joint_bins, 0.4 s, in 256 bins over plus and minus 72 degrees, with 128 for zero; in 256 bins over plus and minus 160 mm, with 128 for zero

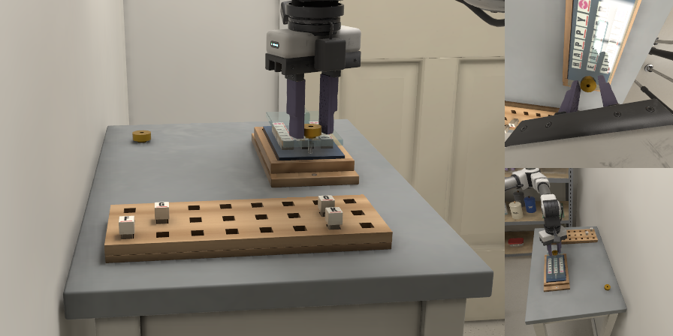R joints -23 93 88 125 87 89 165, 543 -254 926, 0 -1 -100, -100 -5 0, 34. Torso joints 650. Base. Camera 1052 552 1168, -44 -84 -30, -88 47 0

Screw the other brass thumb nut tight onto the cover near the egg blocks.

144 133 126 106 123 130 107 97 128 128 128 128
